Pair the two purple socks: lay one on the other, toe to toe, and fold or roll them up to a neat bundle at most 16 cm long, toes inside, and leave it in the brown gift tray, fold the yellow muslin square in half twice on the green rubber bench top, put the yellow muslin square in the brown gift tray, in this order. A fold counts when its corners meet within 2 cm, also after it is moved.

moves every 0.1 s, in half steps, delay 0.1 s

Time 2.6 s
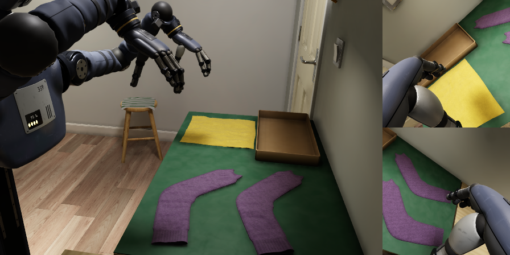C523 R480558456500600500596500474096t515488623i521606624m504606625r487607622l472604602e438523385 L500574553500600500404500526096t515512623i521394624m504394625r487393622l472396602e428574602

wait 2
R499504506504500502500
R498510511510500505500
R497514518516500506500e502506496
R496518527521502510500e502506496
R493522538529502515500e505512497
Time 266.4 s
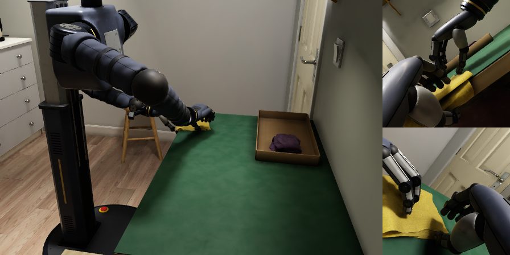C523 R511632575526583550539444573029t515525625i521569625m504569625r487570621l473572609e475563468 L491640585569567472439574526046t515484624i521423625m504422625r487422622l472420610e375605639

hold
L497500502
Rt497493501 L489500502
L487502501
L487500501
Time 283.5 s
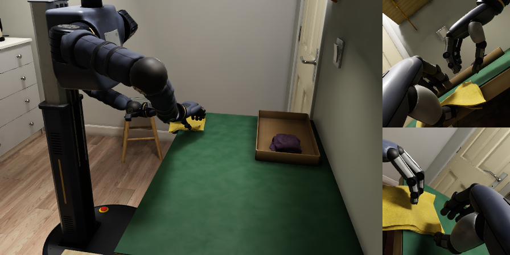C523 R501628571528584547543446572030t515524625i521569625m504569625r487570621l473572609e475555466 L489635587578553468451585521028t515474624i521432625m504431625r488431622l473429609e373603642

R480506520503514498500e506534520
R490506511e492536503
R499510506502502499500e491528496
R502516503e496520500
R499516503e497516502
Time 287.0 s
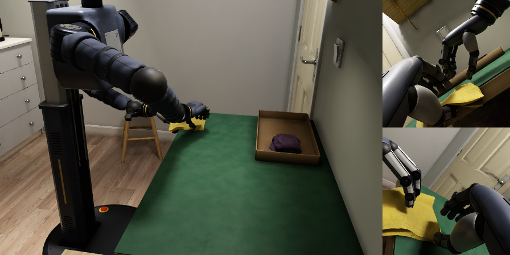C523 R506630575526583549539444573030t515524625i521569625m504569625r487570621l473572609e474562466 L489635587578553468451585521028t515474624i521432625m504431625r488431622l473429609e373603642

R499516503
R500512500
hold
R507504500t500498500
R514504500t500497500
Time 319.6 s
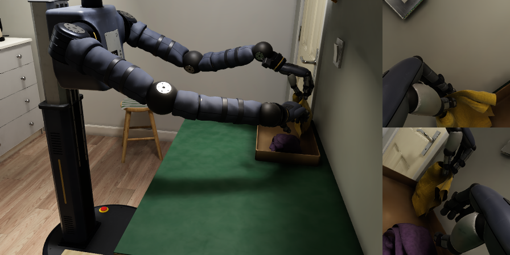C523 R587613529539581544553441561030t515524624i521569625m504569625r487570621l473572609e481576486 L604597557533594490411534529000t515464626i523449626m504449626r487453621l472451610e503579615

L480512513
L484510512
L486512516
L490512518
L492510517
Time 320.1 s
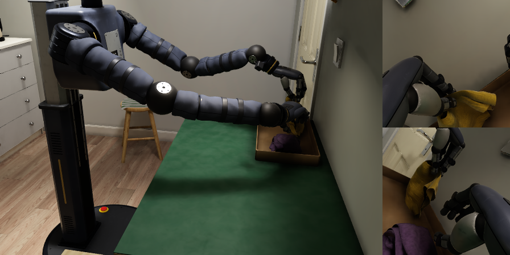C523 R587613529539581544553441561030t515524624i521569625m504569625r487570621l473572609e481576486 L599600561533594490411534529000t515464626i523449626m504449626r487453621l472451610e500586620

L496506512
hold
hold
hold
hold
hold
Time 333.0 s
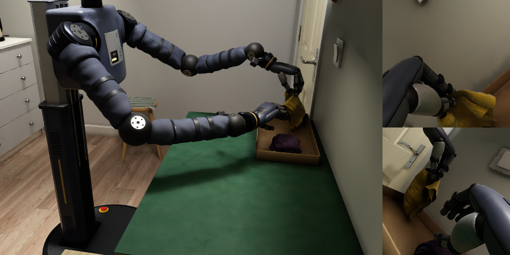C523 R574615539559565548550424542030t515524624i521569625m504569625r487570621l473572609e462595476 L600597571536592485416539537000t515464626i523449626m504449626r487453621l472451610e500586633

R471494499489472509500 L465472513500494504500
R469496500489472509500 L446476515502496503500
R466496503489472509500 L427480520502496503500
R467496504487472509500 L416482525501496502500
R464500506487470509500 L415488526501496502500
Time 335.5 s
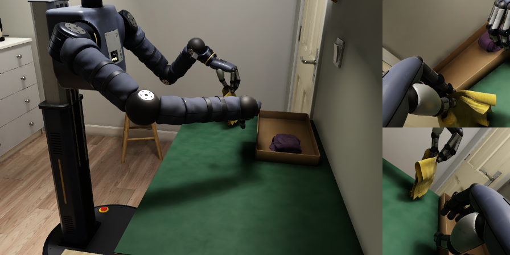C523 R548616543511587549519450584030t515524624i521569625m504569625r487570621l473572609e470577468 L542601588526596491409528531000t515464626i523449626m504449626r487453621l472451610e474604660

L536532489502500503500
L539534490500500504500
L540536491500500504500
L540534491502500503500
L541534490502500503500
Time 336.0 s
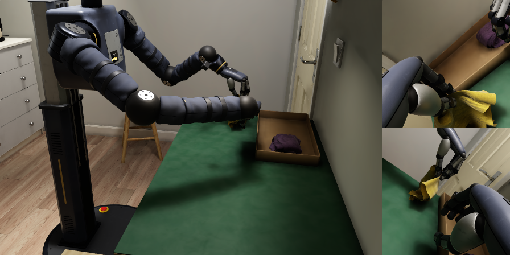C523 R548616543511587549519450584030t515524624i521569625m504569625r487570621l473572609e470577468 L552610586522597492408524532000t515464626i523449626m504449626r487453621l472451610e477605656

L541532490
L540530491
L539528490500500500500
L535526492501500502500
L522516493
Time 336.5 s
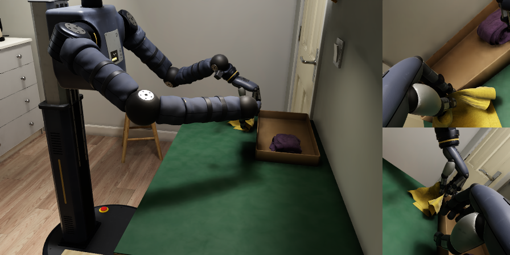C523 R548616543511587549519450584030t515524624i521569625m504569625r487570621l473572609e470577468 L563619583520598493408521532000t515464626i523449626m504449626r487453621l472451610e480605651

hold
hold
hold
hold
hold
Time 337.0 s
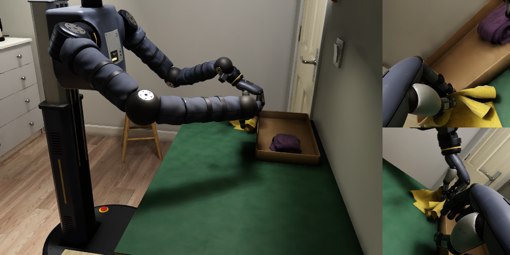C523 R548616543511587549519450584030t515524624i521569625m504569625r487570621l473572609e470577468 L566621582520598494408521532000t515464626i523449626m504449626r487453621l472451610e481604649

R514500500502508499500 L511490491500498500500
R529498501503518498500 L519480481500496500500
R533498500506522498500 L524478478500496500500
R533498500506520498500 L528486480500494500500
R533500500505520497500 L531494485500494500500
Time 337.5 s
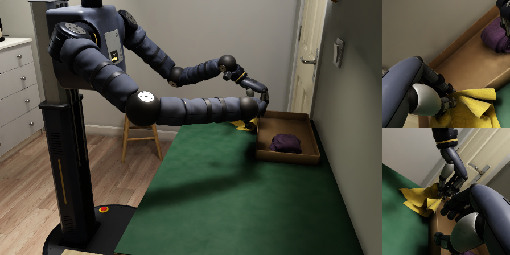C523 R554615543518585550529447580030t515524624i521569625m504569625r487570621l473572609e470578469 L570618579520598494407520530000t515464626i523449626m504449626r487453621l472451610e485603645

R534500502505520497500 L534498490500492500500
R534500502505520497500 L538502492499490498500
R535498499505522497500 L542504492499490498500
R535498499505522497500e503500505 L542506492500490500500
R532498501505520497500 L541504493500490500500
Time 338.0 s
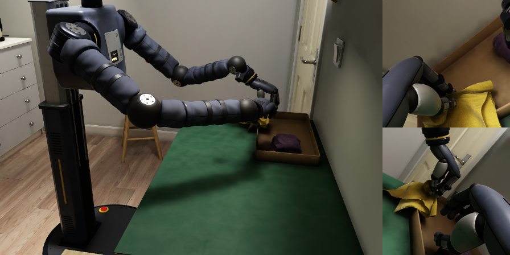C523 R564615543530582549542443570030t515524624i521569625m504569625r487570621l473572609e470581471 L580618576520598495405521522000t515464626i523449626m504449626r487453621l472451610e489600637

R520498502 L537506495501490497500
R506500501500504500500 L535508499501492497500
L533510500501494497500
L534510502500494496500
L533512503500494496500
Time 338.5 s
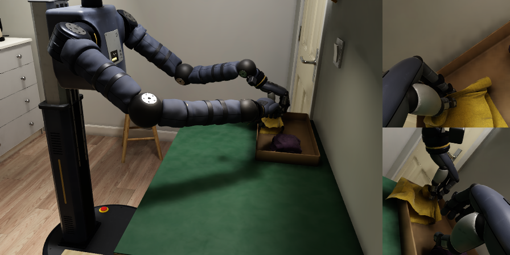C523 R568615543534581548546441566030t515524624i521569625m504569625r487570621l473572609e471580472 L590620575522598497404522515000t515464626i523449626m504449626r487453621l472451610e494596630

L531512504500494496500
L518508503
hold
hold
hold
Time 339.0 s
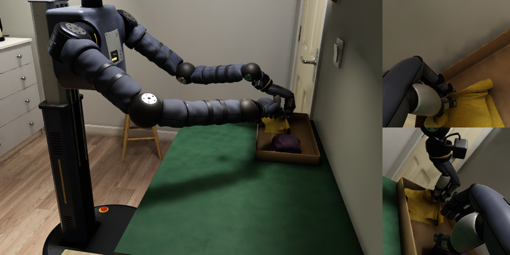C523 R568615543534581548546441566030t515524624i521569625m504569625r487570621l473572609e471580472 L595622576524597498404524512000t515464626i523449626m504449626r487453621l472451610e495594626

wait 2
L500500500
R506500498 L507504500
R518498495498502501500 L519510500499498498500
R527498494495504503500 L525514498498498497500
R530500495495504503500 L525516498500498496500
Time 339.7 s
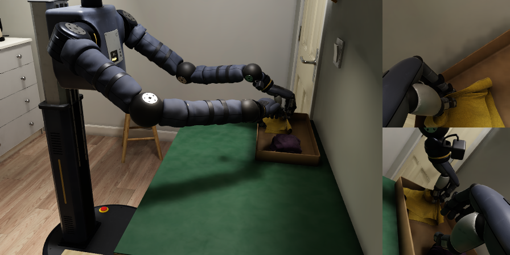C523 R570615543534581547547442566030t515524624i521569625m504569625r487570621l473572609e472580473 L597623576525597498404525511000t515464626i523449626m504449626r487453621l472451610e496593625

R530500495495504503500 L523516499
R530498495495504503500 L522514500500500496500
R530498495495504503500 L519514500
R530500495495504503500 L518514498
R529498493495504503500 L516514499
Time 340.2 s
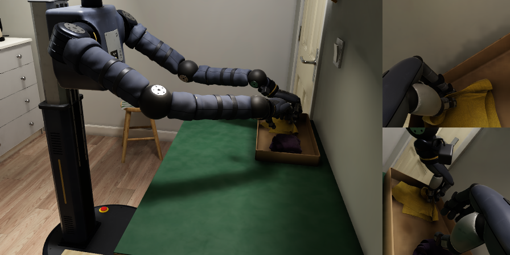C523 R578615541533585542551447567030t515524624i521569625m504569625r487570621l473572609e478577480 L604628576528596497404528510000t515464626i523449626m504449626r487453621l472451610e498590621

R529498493495504503500 L514514500501500497500
R524498497 L513512499
L512512500
L507512500
hold
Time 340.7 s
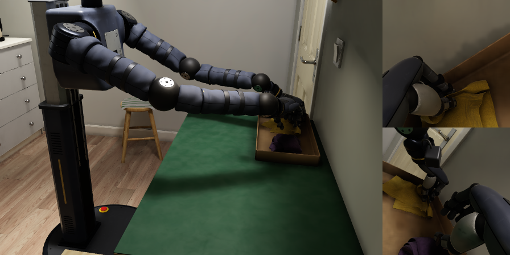C523 R584615540532586539554450568030t515524624i521569625m504569625r487570621l473572609e482574487 L608631575529596497405529510000t515464626i523449626m504449626r487453621l472451610e500586617

hold
R500500500
L501500502
hold
L500500500t501482494i498509496m500504497r500499500l500499500
R500500500 Lt501490496i498501499m500499498r500495501l499494500
Lt500499498i499494500m500494499r500493500l500489500
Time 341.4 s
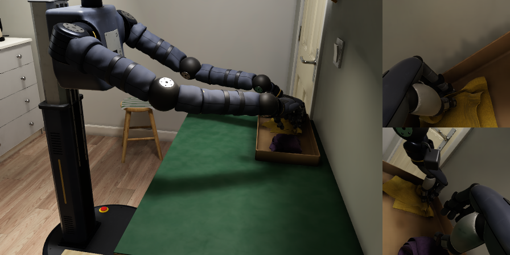C523 R584615540532586539554450567030t515524624i521569625m504569625r487570621l473572609e482574487 L608632575529596497405529510000t515464626i523449626m504449626r487452621l472451610e500586616

Lt500502499i499490501m500493500r501493500l501492500
Lt500503499i500488500m500494500r500492500l501494500
Lt500503500i500495499m500497500r500494500l500496500
Li500500499
hold
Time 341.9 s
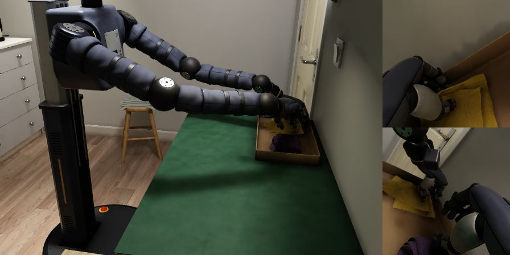C523 R584615540532586539554450567030t515524624i521569625m504569625r487570621l473572609e482574487 L608632575529596498405529510011t515465624i521438626m504440625r487441622l473440610e500586616

L497498499499500498500t500502500i500499500m500498500r500498500l500497500
L496496500498500497500i500499500
L495490503500500496500t500505500i500496500m500495500r500495500l500495500
L495480503500500496500
L496470500500500496500t500506500i500494500m500495500r500494500l500495500
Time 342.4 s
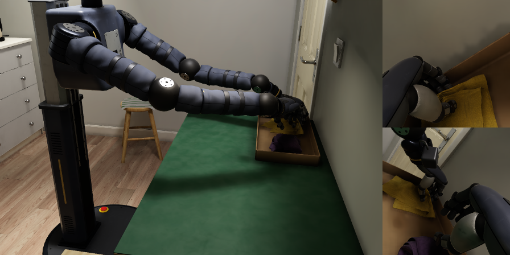C523 R584615540532586539554450568030t515524624i521569625m504569625r487570621l473572609e482574487 L607631575531595497405531510016t515468624i521438625m504438625r487437621l472435610e499588618

L496460500e501500521
L494454502501504497500t500504500i500496500m500496500r500496500l500496500
L494452502501508497500
L488460500498516497500
L482470502498526497500i500499500
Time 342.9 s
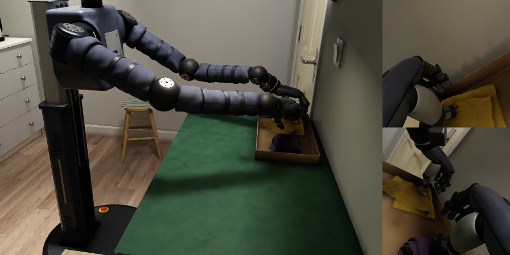C523 R584615540532586539554450568030t515524624i521569625m504569625r487570621l473572609e482574487 L606620576534594496407534513029t514475624i521432625m504431625r487431622l472429610e499589623

L474482504498538494500
L467484504496550490500
L461488506495556492500
L457492506495558492500
L457498506494558494500
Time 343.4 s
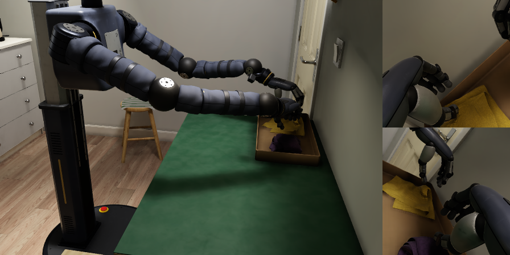C523 R584615540532586539554450568030t515524624i521569625m504569625r487570621l473572609e482574487 L599615576535592481420540545030t514475624i521431625m504431625r487430622l472428610e496590640

L455504507494556494500
L453510508494554494500
L450520508493552497500
L449528509492552498500
L446536508493554500500
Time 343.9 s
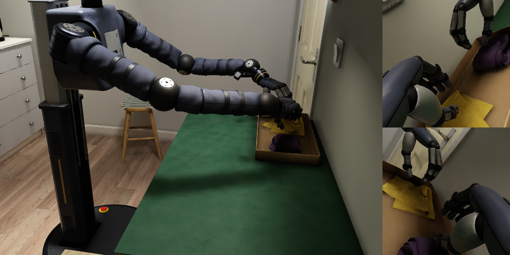C523 R584615540532586539554450568030t515524624i521569625m504569625r487570621l473572609e482574487 L586616577525589461454546576030t514475624i521431625m504431625r487430622l472428610e494590650

L457530506494542499500
L477514501497520499500
L493504500
hold
hold
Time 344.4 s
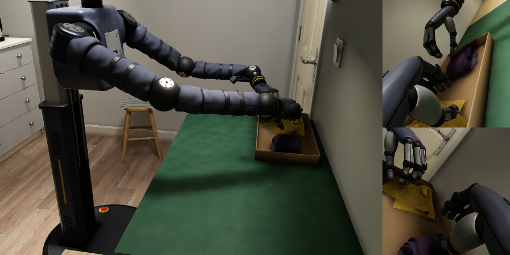C523 R584615540532586539554450568030t515524624i521569625m504569625r487570621l473572609e482574487 L577622578514587452477550584030t514475624i521431625m504431625r487430622l472428610e494592647

L498518501
L498534501
L498536501
L498528501
L498524501
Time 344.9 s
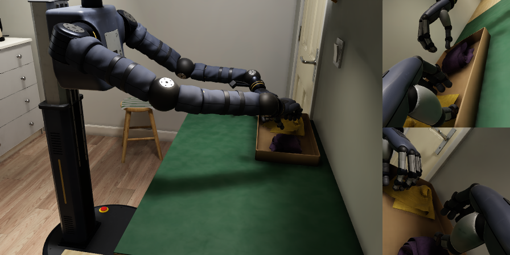C523 R584615540532586539554450568030t515524624i521569625m504569625r487570621l473572609e482574487 L576628578513587452477550584030t514475624i521431625m504431625r487430622l472428610e493593646

L500518500
L500514500
L498512501t502501500
L498510501t502502500
hold
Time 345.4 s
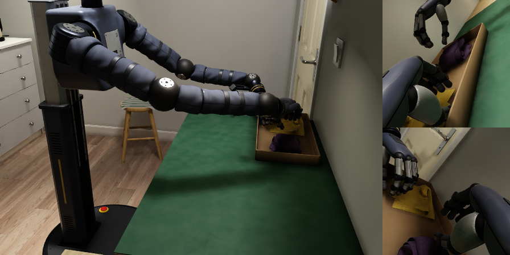C523 R584615539532586539554450567030t515524624i521569625m504569625r487570621l473572609e482574487 L577631578513587452477550584028t514474624i521431625m504431625r487430622l472428610e493594644

hold
Lt503504501
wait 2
Lt503504501
L497504499500502500500
L497504499500508500500
L496504498503514501500t502505500
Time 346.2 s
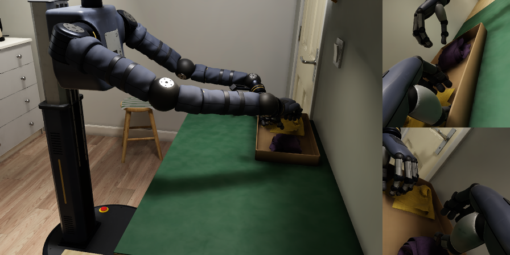C523 R584615540532586539554450568030t515524624i521569625m504569625r487570621l473572609e482574487 L577631578512587452479549584029t515474625i521431625m504431625r487430622l472428610e494593643

L498506497503518501500
L501506497506518501500
L501504497506518501500
L499504498506518501500t501505501
L499504498503512501500
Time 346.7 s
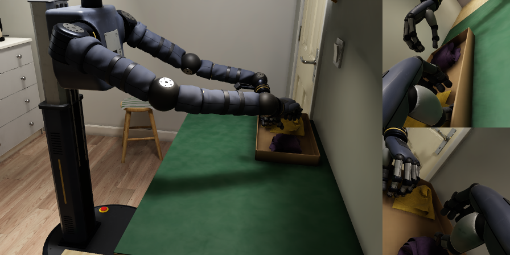C523 R584615540532586539554450568030t515524624i521569625m504569625r487570621l473572609e482574487 L576632578504589454492546588030t516475624i521431625m504431625r487430622l472428610e500586636

Lt500506501
hold
Lt499505501
hold
L501506494500496500500t499505501
L502506489500494500500t498505501
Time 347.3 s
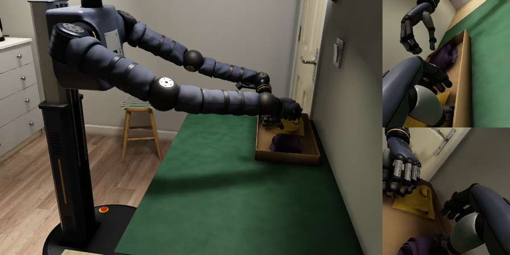C523 R584615540532586539554450568030t515524624i521569625m504569625r487570621l473572609e482574487 L576632578503589455496545589030t516476624i521431625m504431625r487430622l472428610e503581632

L504506483498494501500
L504506481498492501500
L506508480500492500500t498503501
L504508481499492498500t498502501
L503508482497494499500
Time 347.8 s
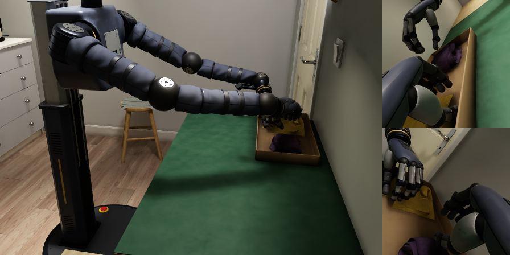C523 R584615540532586539554450568030t515524624i521569625m504569625r487570621l473572609e482574487 L578631574505589455490546588032t516478625i521431625m504431625r487430622l472428610e501584633

L504510483498494501500t498501500
L504510481498492501500
L504508481499492498500t499501500
L504508481499492498500t499501500
L504508481498494501500
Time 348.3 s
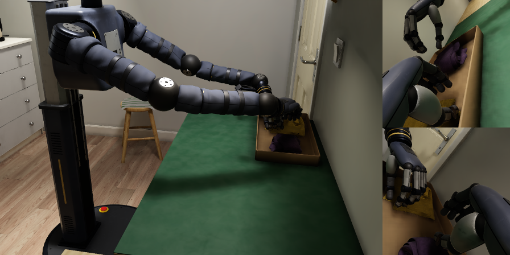C523 R584615540532586539554450568030t515524624i521569625m504569625r487570621l473572609e482574487 L579631570509589455484546587031t514477625i521431625m504431625r487430622l472428610e500587632

L501508487498496501500t500501500
hold
Lt501502500
hold
L501506497t501502500
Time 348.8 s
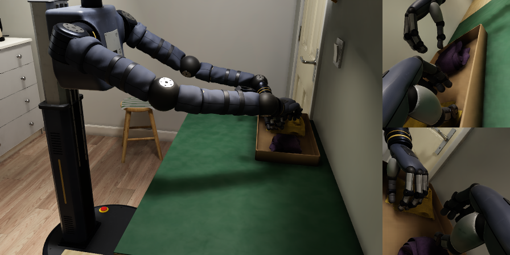C523 R584615540532586539554450568030t515524624i521569625m504569625r487570621l473572609e482574487 L579632568510588454482547586030t514475624i521431625m504431625r487430622l472428610e499588632

L497506492t502503500
L496504486
L495504484500498500500
L495506484t502502501
L495506484500498500500
